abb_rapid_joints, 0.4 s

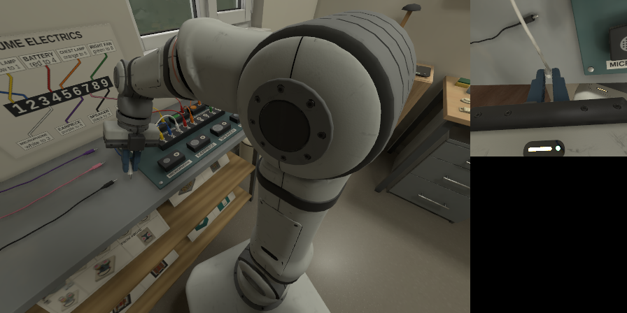R joints -23 -2 111 28 70 2, 390 245 898, -11 43 -90, 17 -88 -44, 10. Torso joints 212. Base. Camera -3 116 1245, 63 -29 -71, -42 -91 0
MoveAbsJ [-22.9,-2.1,111.0,27.8,69.6,2.2], vmax, fine, tool0;
g_MoveTo 10.4;
Set_torso [211.7];
Set_base [0.0,0.0,0.0];

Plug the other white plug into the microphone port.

MoveAbsJ [-13.3,-8.2,117.6,28.0,64.0,-27.8], vmax, fine, tool0;
g_MoveTo 0.0;
Set_base [0.3,0.0,0.0];
